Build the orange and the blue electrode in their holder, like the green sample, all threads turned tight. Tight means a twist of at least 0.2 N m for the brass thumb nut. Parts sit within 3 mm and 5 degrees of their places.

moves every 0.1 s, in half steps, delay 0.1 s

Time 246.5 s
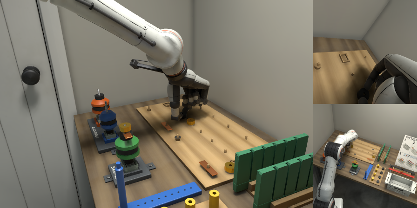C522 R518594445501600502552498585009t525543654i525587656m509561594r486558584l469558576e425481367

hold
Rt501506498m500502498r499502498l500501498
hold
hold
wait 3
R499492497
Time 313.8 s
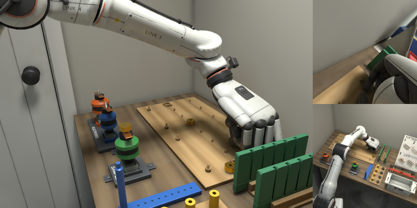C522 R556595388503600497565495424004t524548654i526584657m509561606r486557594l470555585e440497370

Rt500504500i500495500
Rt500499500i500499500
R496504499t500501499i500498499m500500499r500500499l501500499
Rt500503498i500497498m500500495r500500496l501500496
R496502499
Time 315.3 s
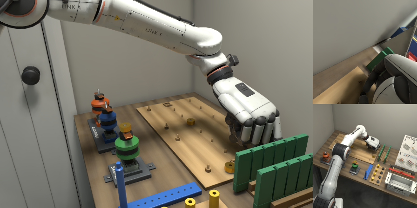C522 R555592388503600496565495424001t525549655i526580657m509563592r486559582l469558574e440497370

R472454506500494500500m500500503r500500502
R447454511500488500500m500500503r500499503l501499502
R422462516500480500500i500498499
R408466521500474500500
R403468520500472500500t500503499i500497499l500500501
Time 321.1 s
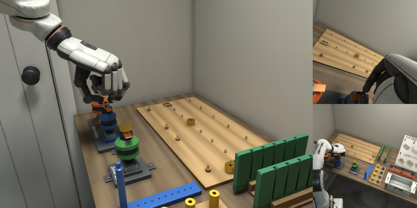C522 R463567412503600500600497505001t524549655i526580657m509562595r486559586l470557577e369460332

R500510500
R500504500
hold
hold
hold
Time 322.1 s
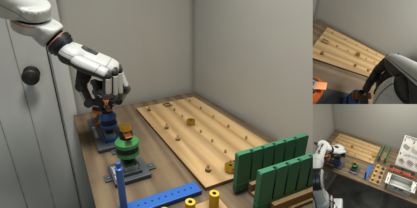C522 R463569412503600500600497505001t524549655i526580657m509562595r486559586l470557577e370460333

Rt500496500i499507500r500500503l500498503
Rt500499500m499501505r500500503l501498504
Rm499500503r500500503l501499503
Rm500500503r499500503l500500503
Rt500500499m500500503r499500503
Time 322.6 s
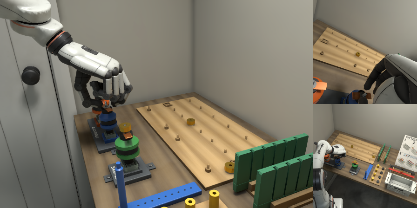C522 R463569412503600500600497505009t524545655i525588657m509563600r486558589l470555582e370460333

Rm500500503l500500502
R498496499m500500503r500499502
hold
Rm500500502
R501496498
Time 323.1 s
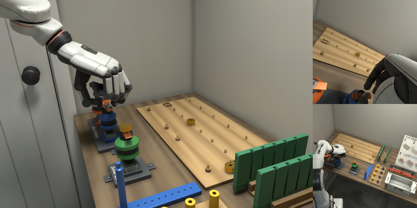C522 R463569412503600500600497505009t524545654i525589657m509562604r486557593l469555584e369460333

R501488498
R501480498
R500472500
R500474500
hold
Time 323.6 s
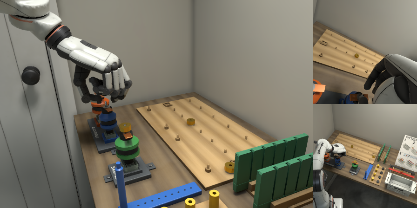C522 R463565412503600500600497505009t524545654i525589657m509562605r486557593l469555584e368461331

hold
hold
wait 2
Rt500496506i498506507
Rt500480518i496524519
Rt500460522i495545519
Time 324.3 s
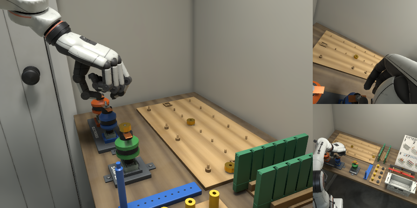C522 R463564412503600500600497505011t524544656i524590659m509562605r486557593l469555584e368461331

Rt499454514i498544510
Rt498463503i502526501
Rt498481498i502513498
Rt498491497
Rt499496499
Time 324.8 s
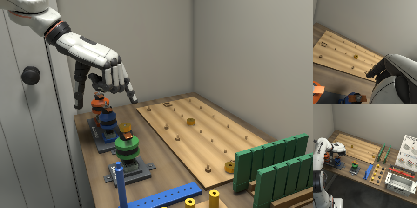C522 R463564412503600500600497505093t522488676i522644678m509562606r486557593l469555584e368461331

hold
hold
hold
R513486502500496500500t500508502i500490502
R528472504500490500500t500514502i500484502
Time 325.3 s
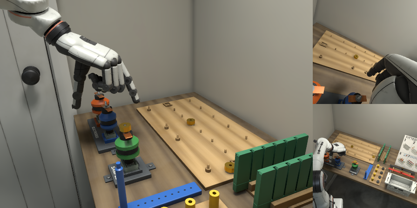C522 R463563412503600500600497505099t521484675i521647676m509562606r486557593l469555584e368461331

R548466507500484500500t500515501i500484501
R564468511500476500500t500511500i500488500
R582476518500470500500t500509499i500488500
R592488520500466500500t500511500i500488500
R597510523500464500500t500511500i500488500
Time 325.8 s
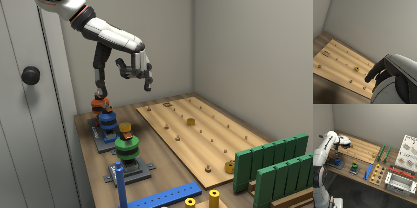C522 R480556416501600500596499526065t522505677i522622678m509562606r486557593l469555584e372460337

R595528524503466499500t500511500i500488500
R589540525504466498500t500510500i500488500
R586544523502468497500t500510500i500488500
R581546522501468498500t500510500i500488500
R578546523503468499500t500510500i500489500
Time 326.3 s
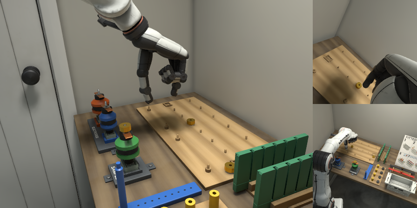C522 R504565423500600499583501556039t522522677i522603678m509562606r486557593l469555584e393463350

R570542522504472498500t500510500i500495500
R563538520504474498500t500511500i500496500
R551532517503478499500t500502499i500496499
R540528512503482499500t501515496i502481495m500500497r500500498l501501498
R526524508501490498500t500503500i499499500m499500500r500500501l501500500
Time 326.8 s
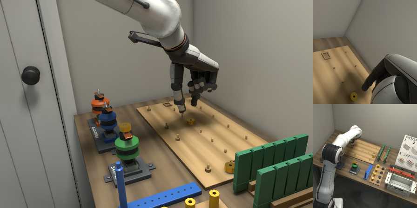C522 R521576428499600500566501575020t522535676i522592678m509562605r486557593l469555584e416472358

R514522507m500500501r500500501
R504514505t500500501i500503501m500500501r500500501
Rt500500501i500504501
hold
R498498499
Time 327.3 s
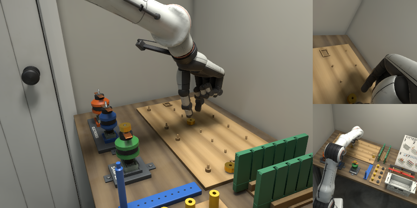C522 R525580429499600500564501577015t522540677i522591678m509562605r486557594l470555584e421476360

Ri499501500
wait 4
R496496499
hold
hold
hold
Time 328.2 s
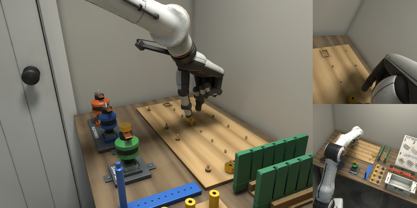C522 R524580430499600500564500577016t522540677i522593678m509562605r486557594l470555584e421476360

R495514504i500501500m499500500
R490528508
R488534507501498498500
R492530505
R494524501i500501500
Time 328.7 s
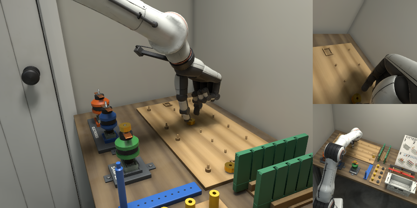C522 R523585431500600500563500577016t522540677i522593678m508562605r486557594l470555584e421477361

R497518501
R498510499
Ri501500500m499500500
hold
hold
R497500498t500506500i500496500
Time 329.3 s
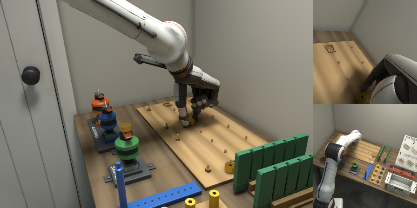C522 R523589431500600500563500577016t522540677i524593678m507562605r486557594l470555584e423478362

hold
R497500498t500507500i500496500
Rt500507499i501495500m499500500
Rt500502499i500498500
Rt500505498i499496498m500500499
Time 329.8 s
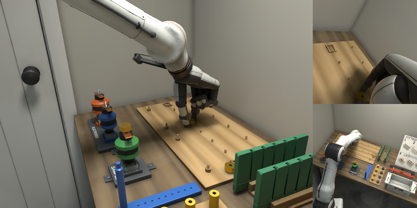C522 R522589431500600500563500577009t521545677i524589679m507562605r486557594l470555584e422477362

Rt501509497i500493497m501500496r500500496l500501497
Rt501512497i500490497m501500495l501500496
Rm501500495r500500496l501501496
Rm501500496r500500496l501501496
Rm501500496r500501496
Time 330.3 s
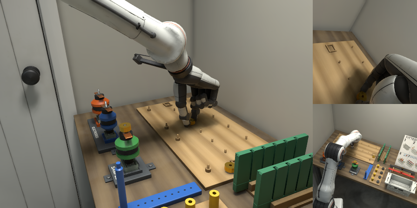C522 R522589431500600500563500577008t521546677i523588678m508563600r486557589l470556580e422477362

R498492499m501500496r500501496l500501497
R498482499m500500496r500501496l500501497
R498470499t500509498i500492498m500500496r500501496l500501497
R496462499t500506499i500495499m500500496r500501497l500501497
R483454501500498500500t500504499i500496499r499502498l500501499
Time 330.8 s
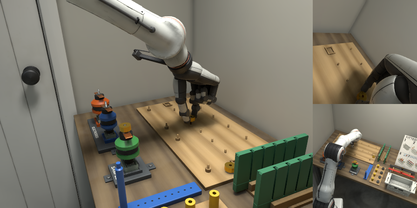C522 R522585431500600500563500577008t521546677i522588678m509563593r486558582l469558575e421476361

R463448502500494500500m500500501r499501501l501500501
R436452506500490500500
R418456508500486500500t500505499i500495499m500500502r500500502l501499502
R407460511499484502500t500506498i501493498l500500501
R404460511499484502500t500507498i501492498m500500499r500501499l500500499
